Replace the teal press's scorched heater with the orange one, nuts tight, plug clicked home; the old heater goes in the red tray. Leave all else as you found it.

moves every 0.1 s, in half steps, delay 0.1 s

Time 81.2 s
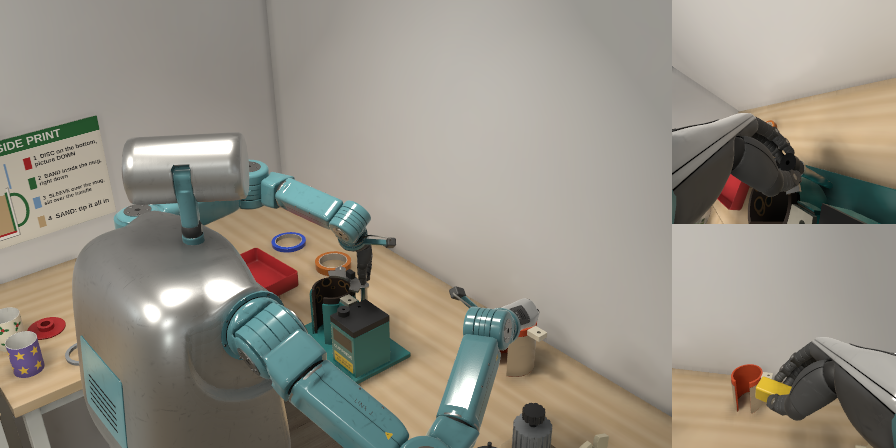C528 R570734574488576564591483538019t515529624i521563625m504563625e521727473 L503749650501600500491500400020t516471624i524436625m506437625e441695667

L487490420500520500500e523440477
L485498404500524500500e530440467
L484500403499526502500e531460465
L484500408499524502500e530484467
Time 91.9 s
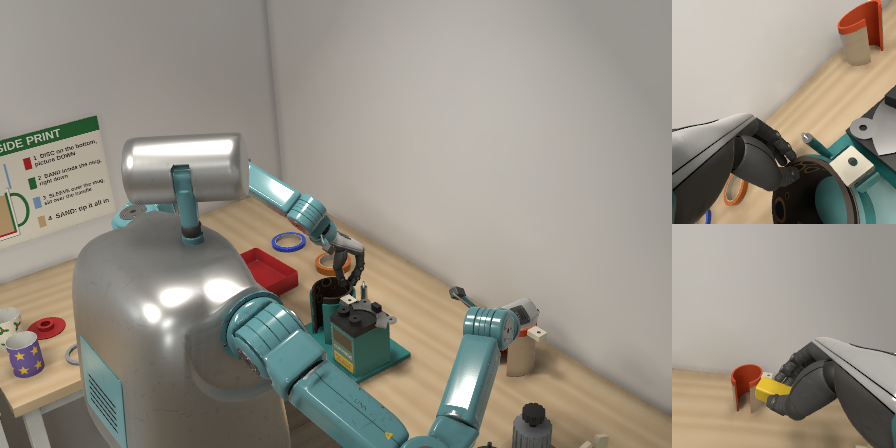C528 R570734574488576564591483538019t515528624i521562625m504562625e521727473 L494759659495600495420493440008t515465624i524445625m506440625e414687680

L500500500500502500500t500495500i500499500m500504500
L498500499500500500500t500500499m500504501
Lt500501499i500499499m500504500
Lm500505500
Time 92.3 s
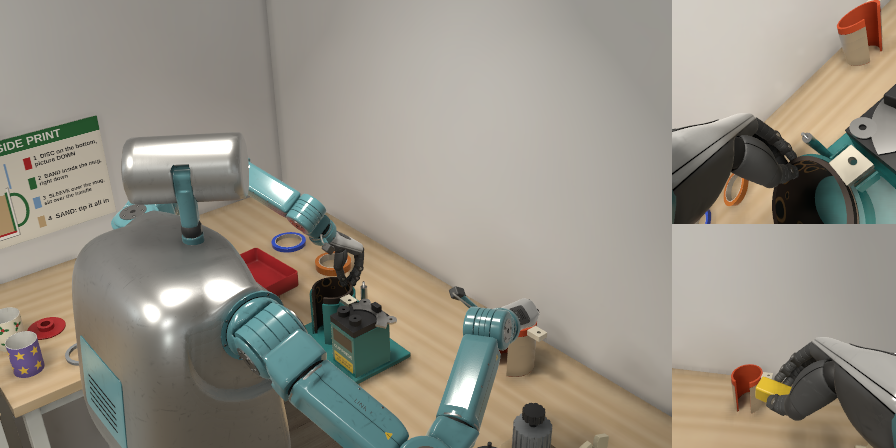C528 R570734574488576564591483538019t515528624i521562625m504562625e521727473 L494759659495600495420493440004t515463624i524444626m506444626e414687680

L500500500t502482494i498509497m500507496
Lt504467485i496516493m499514491
Lt505461479i495519491m498518488
Lt504465481i496517491m497517489
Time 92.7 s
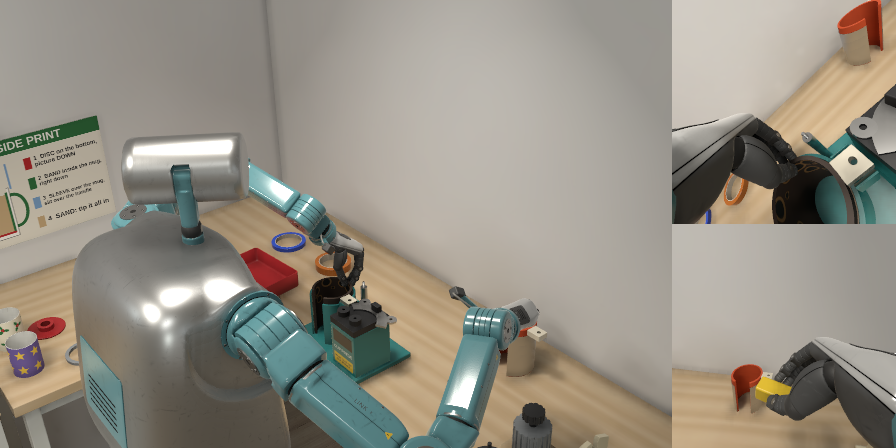C528 R570734574488576564591483538019t515528624i521562625m504562625e521727473 L494759659495600495420493440000t516461624i523446625m508446625e414687680

L500488500t503469484i496515493m497515491
L500466500t504467483m498516491
L500444500t505463479i493517492m499517489
L500428500t506460475i494520490m501519488
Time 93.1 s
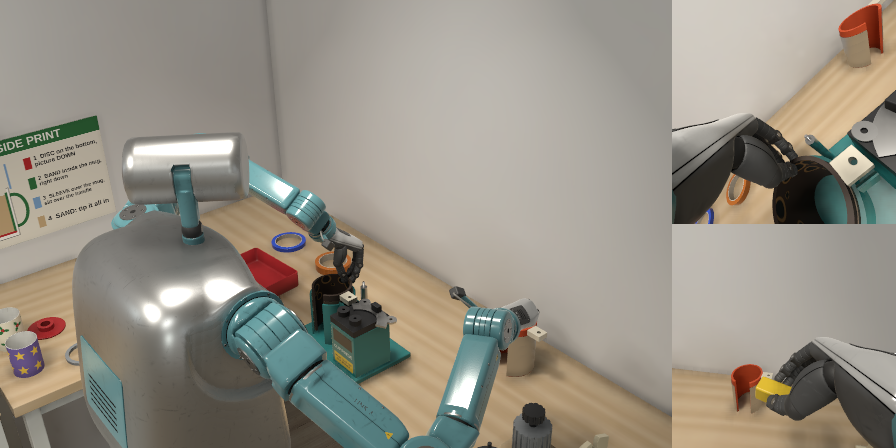C528 R570734574487576564591483538019t515528624i521562625m504562625e521727473 L494755659495600495420493440000t515460624i525447625m504447624e414686681

L502422501t506458473i494522488
L502420501e491458496
L500422500t506459474e490456493
L500424500
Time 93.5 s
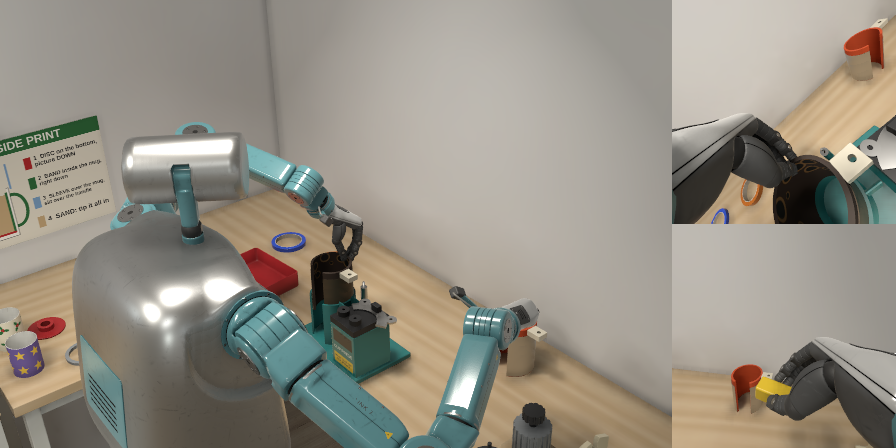C528 R570734574488576564591483538019t515528624i521562625m504562625e521727473 L494739660495600496420493440000t516460624i524446625m506447625e411679680

L499422502
L498414505
L480426522500494500500
L451452546500486500500
